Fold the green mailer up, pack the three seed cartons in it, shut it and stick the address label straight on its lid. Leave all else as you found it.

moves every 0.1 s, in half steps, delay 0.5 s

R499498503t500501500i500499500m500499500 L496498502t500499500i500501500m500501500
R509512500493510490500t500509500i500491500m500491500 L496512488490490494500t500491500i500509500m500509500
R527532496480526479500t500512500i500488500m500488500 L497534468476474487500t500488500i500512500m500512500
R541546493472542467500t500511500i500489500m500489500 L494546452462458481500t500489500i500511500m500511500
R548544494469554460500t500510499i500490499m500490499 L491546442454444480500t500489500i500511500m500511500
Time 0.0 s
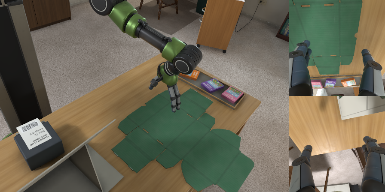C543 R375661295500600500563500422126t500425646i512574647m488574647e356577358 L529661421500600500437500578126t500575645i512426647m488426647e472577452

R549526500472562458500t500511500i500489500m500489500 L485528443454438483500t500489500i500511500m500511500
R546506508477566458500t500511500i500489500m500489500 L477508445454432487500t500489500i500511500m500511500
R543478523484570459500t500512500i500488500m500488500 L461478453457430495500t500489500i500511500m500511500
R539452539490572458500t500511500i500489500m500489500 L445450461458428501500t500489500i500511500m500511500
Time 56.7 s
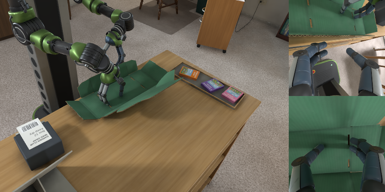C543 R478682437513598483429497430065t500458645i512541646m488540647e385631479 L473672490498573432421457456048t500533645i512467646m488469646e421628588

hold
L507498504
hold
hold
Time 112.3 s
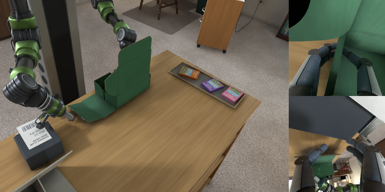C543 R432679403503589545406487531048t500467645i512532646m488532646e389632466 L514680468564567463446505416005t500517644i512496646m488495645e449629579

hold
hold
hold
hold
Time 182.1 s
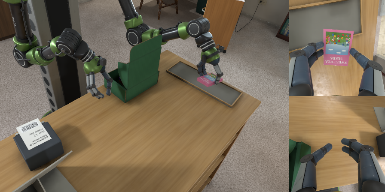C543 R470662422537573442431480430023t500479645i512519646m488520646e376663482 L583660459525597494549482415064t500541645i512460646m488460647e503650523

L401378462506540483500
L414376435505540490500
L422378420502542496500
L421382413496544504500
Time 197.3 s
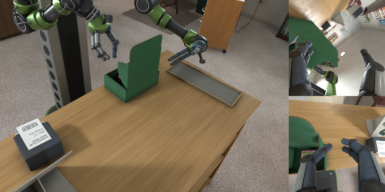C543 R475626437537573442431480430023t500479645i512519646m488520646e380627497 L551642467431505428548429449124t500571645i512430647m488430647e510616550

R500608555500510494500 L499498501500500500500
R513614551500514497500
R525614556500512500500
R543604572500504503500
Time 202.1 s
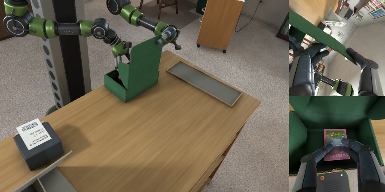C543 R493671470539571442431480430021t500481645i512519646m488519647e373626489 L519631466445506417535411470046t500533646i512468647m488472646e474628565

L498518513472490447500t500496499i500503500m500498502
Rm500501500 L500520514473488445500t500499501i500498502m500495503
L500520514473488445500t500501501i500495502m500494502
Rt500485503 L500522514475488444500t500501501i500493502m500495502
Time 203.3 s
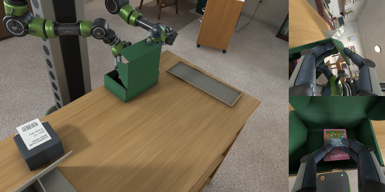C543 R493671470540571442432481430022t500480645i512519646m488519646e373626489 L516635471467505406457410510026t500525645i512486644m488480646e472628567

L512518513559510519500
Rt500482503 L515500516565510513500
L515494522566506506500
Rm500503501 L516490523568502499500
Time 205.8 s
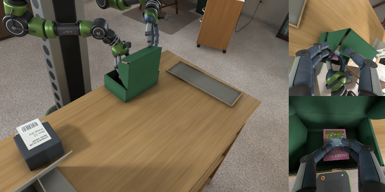C543 R493671470540571442431482430025t500479645i512519646m488522647e373626489 L517637481509584447463453419039t500528645i512472647m488473646e458627578

R482432519t500501499 Lt500498500
R478426521497498500500t500513497
R506462497485488492500t500515497
R534510466473478489500t500512498
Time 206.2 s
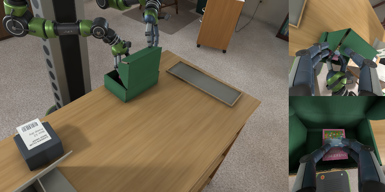C543 R492669470539572443431481430033t500469648i512519646m488520646e373627489 L517637481509584447463453419039t500528645i512472647m488473646e458628578

R526538448476482503500 L500504500
R493532449489496521500 Lt500499500
R457496463509516536500
R437454480527532540500
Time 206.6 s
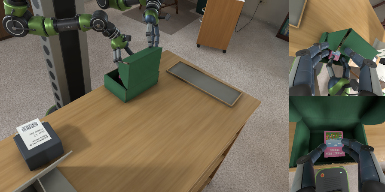C543 R491662472538572442432480430036t500467648i512519646m488520646e372626488 L518637481509584447464453419039t500528646i512472647m488473646e458628578

R437416491538540538500 Lt500499500
R444390495547540533500
R462376492549532526500 Lt500500499
R481372485546522517500
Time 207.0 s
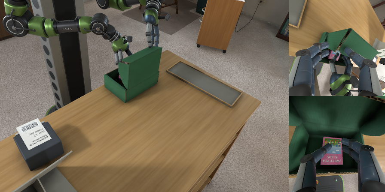C543 R493664465541567438438471427024t500478646i512519646m488520646e374627490 L518637481509584447464453419038t500528646i512472647m488473646e458627578

R502374476544510508500
R519378465538498500500
R537386452536486491500 Lt500500501
R551394441533474485500
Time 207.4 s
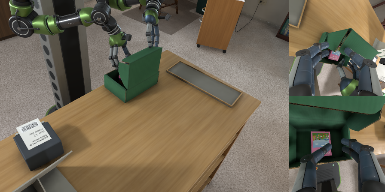C543 R485655463519582445432471433024t500478646i512519646m488520646e380628490 L518637481509584447464453419039t500528646i512472647m488473646e458627578

R569410430533464477500
R583426422536458471500
R592454422543458467500
R594482431552460465500
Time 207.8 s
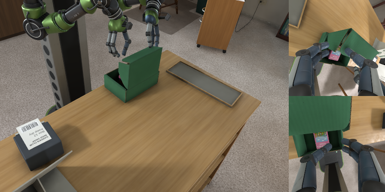C543 R484634460510594468428484432024t500478646i512519646m488520646e400628486 L518638481509584447464453419039t500529645i512472647m488473646e458627578

R591520450563470468500
R586552472572480474500
R574582494577492483500
R563604509578502490500
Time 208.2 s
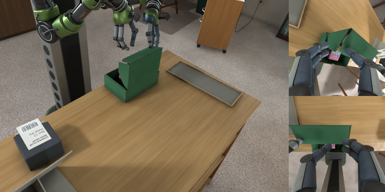C543 R495621451525596488441505419024t500478646i512519646m488520646e416624474 L518637481509584447464453419040t500529645i512472647m488473646e458627578

R550624524578510498500
R539628530575516504500
R523600528555514506500
hold
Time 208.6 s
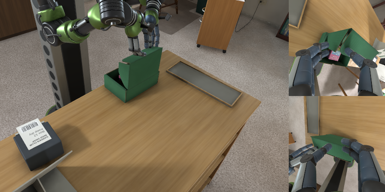C543 R508622444537591519457535417024t500478646i512520646m488520646e421621466 L518637481509584447464453419039t500529645i512472647m488473646e458627578

hold
hold
hold
R499502501
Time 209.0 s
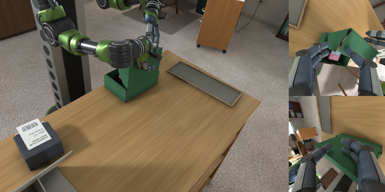C543 R517639447541574553457567439024t500478646i512520646m488520646e422620463 L518637481509584447464453419039t500529645i512472647m488473646e458627578

hold
hold
R491500511501500499500 L500504500
R482500519 L497506503
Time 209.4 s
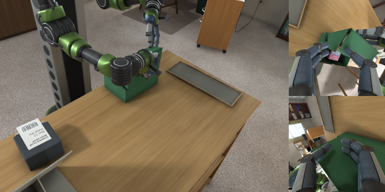C543 R519646449542567561453574451024t500478646i512519646m488520646e422620463 L518637481509584447464453419039t500529646i512472647m488473646e458627578

R474494527499504501500 L482512519503496497500
R469490532491506505500 L465522536504490496500
R469490532486508508500 L452530545507486496500
R469494529483510508500 L450534547506484497500
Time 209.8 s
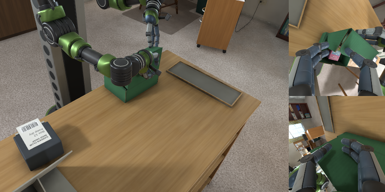C543 R519646449542567561453574451024t500478646i512519646m488520646e422620463 L518638481509584447464453419039t500529646i512472647m488473646e458627578

R472500526483510508500 L452540542506482497500
R474506525483510508500 L455544540504482496500
R475512526484510509500 L456550538506482495500
R475516526483510511500 L458552537506482495500t500498500
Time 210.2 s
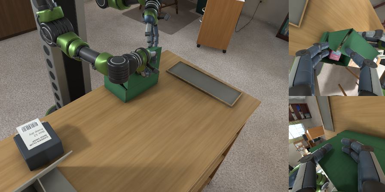C543 R516646452542568560452573451024t500478646i512519646m488520646e418622466 L516639483511585448465454418040t500530646i512472647m488473646e455627581

R475518526483510511500m500501501 L461556534504484496500
R475520526481510509500 L465558533504486496500
R477522525484510509500 L471558527503490497500
R478524521486510508500m500503501 L477556522
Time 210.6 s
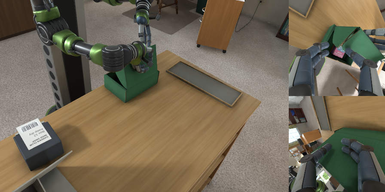C543 R511646456542576550446565447024t500478646i512519646m488520646e411625474 L509644490518586452472457414040t500530646i512472647m488473646e444622595

R481526518486510508500m500504502 L481552518
R483526516486510508500m500506502 L485550514
R484526515486508508500 L488546511t500501499
R485524514488508508500m500508502 L490542510
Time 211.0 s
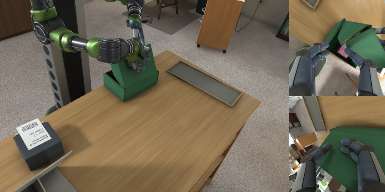C543 R508649460540582541440557444023t500478646i512519646m488517646e406627479 L503653495524586456479460411039t500528646i512472647m488473646e441617605

R485522514491506505500m500509502 L491536508t500502500
R488520511m500510502 L493530507
R490518510m500511503 L494522505t500503501
L496512504t500503501
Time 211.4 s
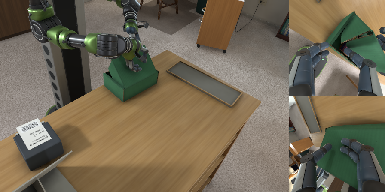C543 R505652462538586533435551443022t500478646i512519646m488515646e403628482 L500660498525587456480461410038t500528646i512472647m488473646e441615609

R494510505m500510503 L490498510
R496510504m500510503 L484488518t500503501
R494512505m500511503 L479476530
R491514505 L477468543
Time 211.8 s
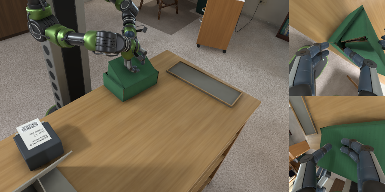C543 R504655464537589527432546443022t500478646i512519646m488517646e400628484 L499666499525587457480461410038t500528645i512472647m488473646e440615610

R491516505m500510502 L484458556t500500499
R490518507 L491452561t500499499
R491520505 L496460545
R491522505m500507501 L498476527t500499500
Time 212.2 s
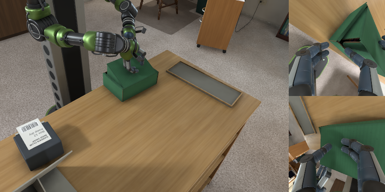C543 R503657465537589527431545443023t500478646i512519646m488519646e398628485 L498667500525587457480461410039t500529645i512472647m488473646e440614611

R494520505m500505501
R496520504
R498518504m500503501
R497514503
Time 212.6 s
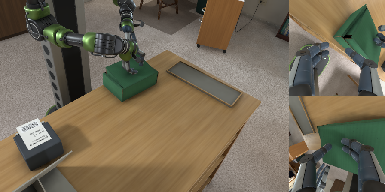C543 R502659465537589527431545443025t500478646i512519646m488522647e397628486 L496661508525587457480461410040t500530645i512472647m488473646e432609615

R497510503m500501500
R499512501
R500510503m500502501
hold
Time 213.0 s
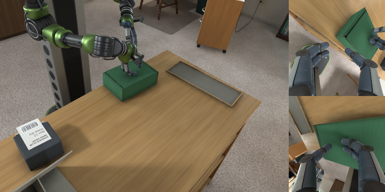C543 R501662466537589527431545443026t500478646i512519646m488524647e396628487 L495658511525587457480461410040t500529645i512472647m488473646e427606614

R500506503500500500500m500503502
Ri500501501
Ri500502501
Rm500504503
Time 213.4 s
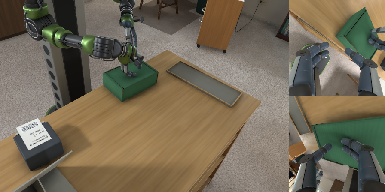C543 R501663466536589527431545443025t500478646i512519646m488521646e396628487 L495658511525587457480461410040t500529645i512472647m488473646e427606614

hold
hold
Ri500503501 L501500501
R503506503
hold
L503500500
Ri500503501m500505502
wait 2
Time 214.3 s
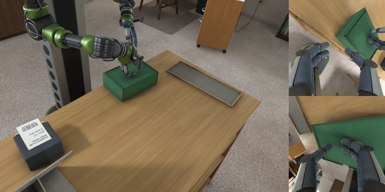C543 R501663466536589526431545443023t500478646i512519646m488519647e396628487 L495658511525587457480461410040t500529645i512472647m488473646e426606613

Ri500503501
R501500501t500497500i500507501m500509502 L511498479506510500500t500495500i500505500m500504500
R499490501 L530492442518528502500
R497472500i500508501m500510501 L548486405531546504500i500505500
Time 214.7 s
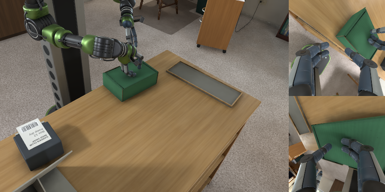C543 R501663466536589526431545443024t500478646i512519647m488519647e396628487 L496658511525586457480461410040t500529645i512472647m488473646e426607613

R497454497m500509501 L560480383541556506500t500496500i500505500m500504500
R481450480489494500500i500500499m500503500 L565476376547560506500t500496500m500504500
R448462453468484498500i500497500m500496499 L565470373551560507500t500497499i500502499m500502500
R413480428446472495500i500496500 L562466373552558506500t500490497i500508498m500507499
R387494412434466494500i500497500m500495499 L559462373552558506500t500498500i500502500m500501500
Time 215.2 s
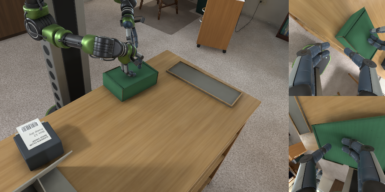C543 R501663466536589526431545443028t500477646i512522647m488521647e396628487 L497658509523587457476463410034t500526645i512475647m488475646e429610610

R377500404428462496500 L549464394545548504500t500492498i500506499m500506499
R372504401428462499500 L532472429t500504502i500497501m500498501
R372508398428460502500 L515482467516516502500
R372510398429460503500 Li500496501
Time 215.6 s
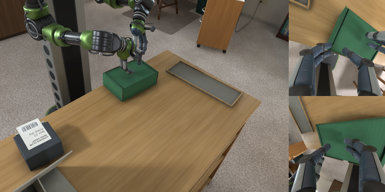C543 R499656464536590523433542439034t500475646i512526647m488528648e396628487 L506656491510596472450481415025t500522645i512480646m488479646e455626585

R372514398431460505500
R372518398430460508500
R372520396432460509500 Lt500501500
R373518394432460512500
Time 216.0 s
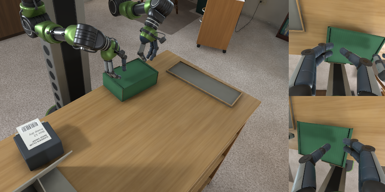C543 R482656449537593497447519417030t500475646i512523647m488524647e389628492 L514652474503600495430499429015t500515644i512484646m488483646e478627555

R372514396433460516500
R370510394434460518500 L499500501
R370506394436460519500
R370502394437460521500
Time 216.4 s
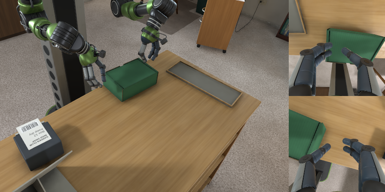C543 R462658433540587472465486407030t500475646i512523647m488523647e385628499 L514650473502600497428500431023t500520645i512481646m488480647e480626552

R369496395438458522500
R367490397437458523500
R362488402438458525500
R354488412440458526500
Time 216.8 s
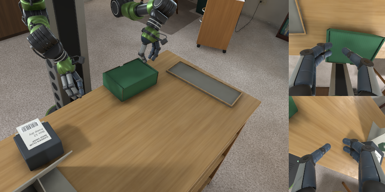C543 R441660414544574450489449415030t500475646i512523647m488523647e387627507 L515651473502600497428500431024t500521646i512480646m488480647e480626552

R372490431450464525500
R411494458467476517500
hold
hold
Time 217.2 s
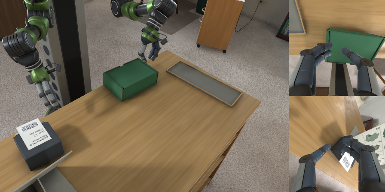C543 R422659397550561438512425436030t500475646i512523647m488523647e392627505 L515651473502600497428500431024t500521646i512480646m488480647e480626552

R494498500497500503500
hold
hold
hold
